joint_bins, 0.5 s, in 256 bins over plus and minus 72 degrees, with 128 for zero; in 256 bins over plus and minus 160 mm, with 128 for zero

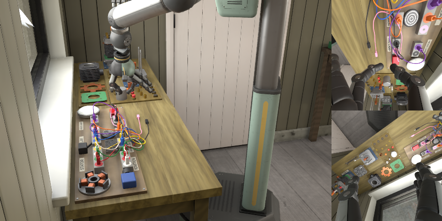R joints 127 -2 -118 79 -68 42 80, 546 40 455, 0 0 -100, 0 100 0, 126, tips 0 -75 145, 23 74 147, 0 74 147, -23 74 147. L joints 68 76 -90 108 -59 -2 -41, 445 369 164, 9 -24 -97, 94 35 0, 14, tips 0 17 145, 23 -102 129, 0 -15 146, -23 -103 129. Torso joints 909. Base. Camera -33 1587 686, 22 -88 -43, -97 -24 -1

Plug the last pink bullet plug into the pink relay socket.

128 127 128 127 128 128 128 255 128 128 128 128 128 128 128 128 128 128 128 128 112 119 122 134 151 112 136 28 128 128 128 128 128 128 128 128 128 128 128 128 128 128 128 128
